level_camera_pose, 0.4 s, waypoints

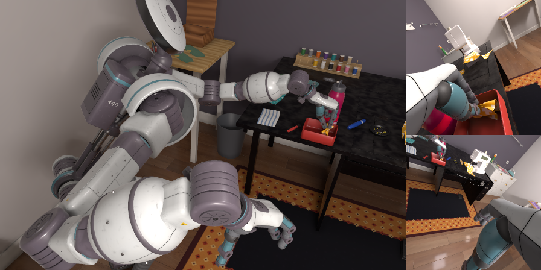R 131 610 473, 0 100 0, 90 0 43, 119, tips 21 -14 152, 30 130 154, 6 130 155. L 609 820 1325, 25 97 -3, -96 25 13, 0, tips 22 -47 154, 26 -66 155, 9 -56 79. Base. Camera 1643, 3 56 83, 100 -5 0
R533652368500600500590500543119t500500500i500500500m500500500 L652705581525597497404525513000t500500500i500500500m500500500 B500500500

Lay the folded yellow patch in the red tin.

L645714584529596496405529513001t500489497i501510497
